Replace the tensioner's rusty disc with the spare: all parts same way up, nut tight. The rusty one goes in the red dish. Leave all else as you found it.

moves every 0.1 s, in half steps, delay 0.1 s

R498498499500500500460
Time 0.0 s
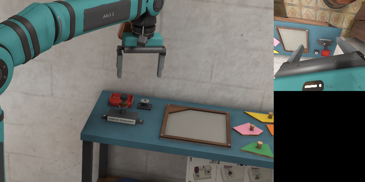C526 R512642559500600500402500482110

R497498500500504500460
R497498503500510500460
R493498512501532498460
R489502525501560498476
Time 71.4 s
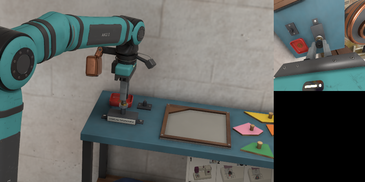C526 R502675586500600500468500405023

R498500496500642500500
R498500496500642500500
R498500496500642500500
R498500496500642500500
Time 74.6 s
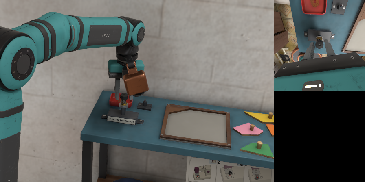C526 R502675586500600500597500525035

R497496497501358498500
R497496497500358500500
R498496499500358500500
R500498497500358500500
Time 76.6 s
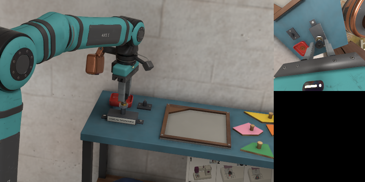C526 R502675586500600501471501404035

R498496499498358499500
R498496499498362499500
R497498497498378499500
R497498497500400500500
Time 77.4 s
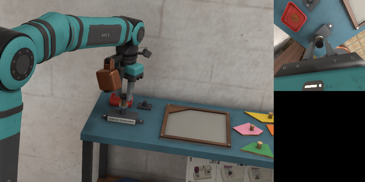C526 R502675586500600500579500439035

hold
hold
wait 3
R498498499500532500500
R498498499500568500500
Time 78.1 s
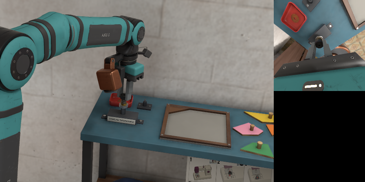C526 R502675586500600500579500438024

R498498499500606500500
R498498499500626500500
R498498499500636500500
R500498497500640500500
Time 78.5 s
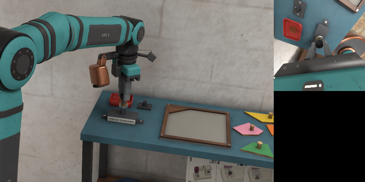C526 R502675586500600500539500408024

R500498497500640500500
R500498497500640500500
R500498497500642500500
R498498496500642500500
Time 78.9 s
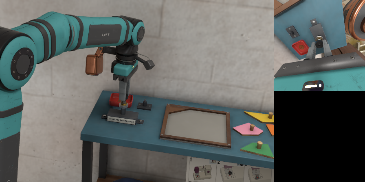C526 R502675586500600500459500409024

R497498497500642500500
R497498497500640500500
R498498496502640501500
R498498496502640501500
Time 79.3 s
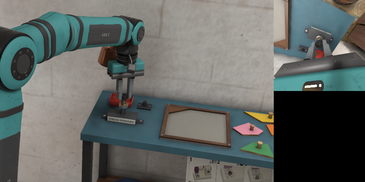C526 R502675586500600500405500470024

R498498496500642500500
R498498496502642501500
R497498497502642501500
R497498497500642500500
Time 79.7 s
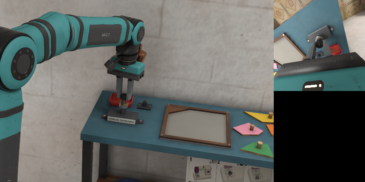C526 R502675586500600500414500550024

R497498497501642498500
R497498497501640498500
R497498497501640498500
R497498497501640498500
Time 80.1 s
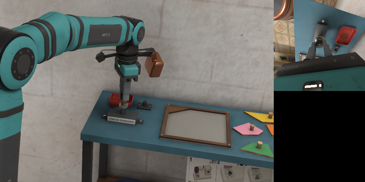C526 R502675586500600500469500595024

R497498497501642498500
R497498497501642498500
R497498497501642498500
R498498499500640500500
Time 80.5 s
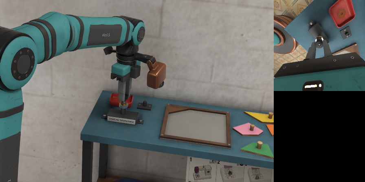C526 R502675586500600500550500587024

R498498499500640500500
R498498499500638500500
R498498499500624500500
R497498497500600500500
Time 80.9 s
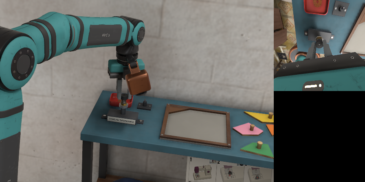C526 R502675586500600500599500512024

R497498497500562500500
R497498497500530500500
hold
hold
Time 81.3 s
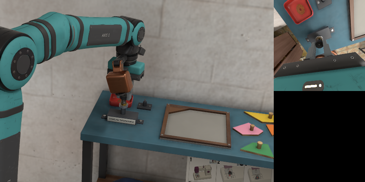C526 R502675586500600500594500466024

hold
R498498499500468500511
R498498499500432500500
R498498499500394500500
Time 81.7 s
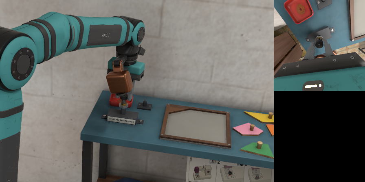C526 R502675586500600500596500473035

R500496497501374498500
R498496496501362498500
R498496496501360498500
R497498497498358499500
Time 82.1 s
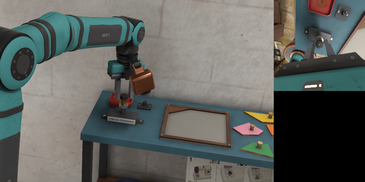C526 R502675586500600500590500544035

R498498499498358499500
R498498499500358500500
R500496497501360498500
R500496497503360500500
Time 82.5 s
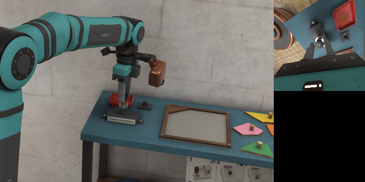C526 R502675586500600499527501596035

R498496499501360498500
R498498499500358500500
R498498499500358500500
R498498496500358500500
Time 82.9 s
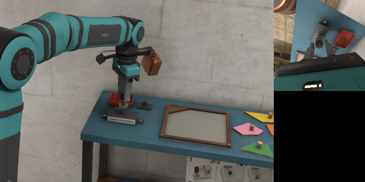C526 R502675586500600500447500585035

R498496496500360500500
R498496496500360500500
R498496499500360500500
R498498499500358500500
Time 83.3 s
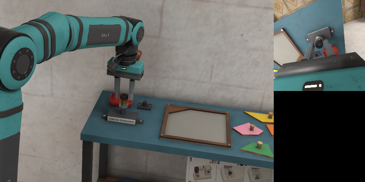C526 R502675586500600500402500518035

R498498499500358500500
R500498497500358500500
R500496497500360500500
R500496497500360500500
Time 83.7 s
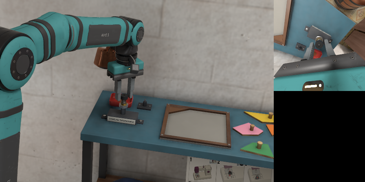C526 R502675586501600500421501439035

R498496499500358500500
R498498499499358502500
R498498499500358500500
R498498499498360499500
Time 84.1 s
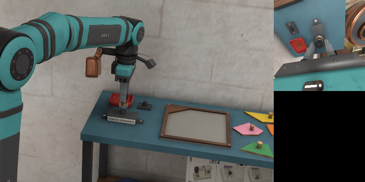C526 R502675586500600500492500400035

R498498499500362500500
R498496499498378499500
R498498499500400500500
R500496497500438500500
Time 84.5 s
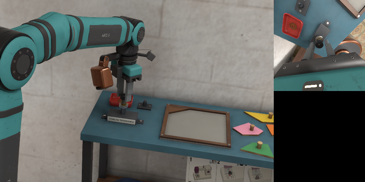C526 R502675586500600500565500424035

R498498496500470500500
hold
R497498497498498499465
hold
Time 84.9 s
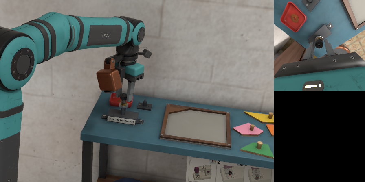C526 R502675586500600500579500438035

R498496499500500500500
hold
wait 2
R498496499500532500500
R498496499500568500500
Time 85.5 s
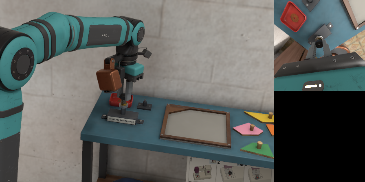C526 R502675586500600500579500438022

R498496499500606500500
R498496499500626500500
R498496499501636498500
R500496497501640498500
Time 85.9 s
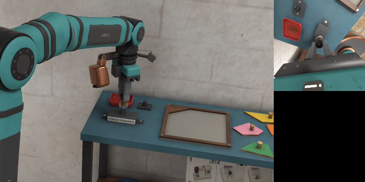C526 R502675586500600500539500408022

R500496497501640498500
R500496497500642500500
R500496497500642500500
R500496497500642500500
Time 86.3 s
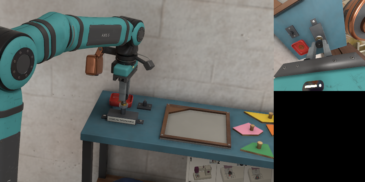C526 R502675586500600500468500405022

R500496497500640500500
R498496496500640500500
R498496496500640500500
R498496496500642500500
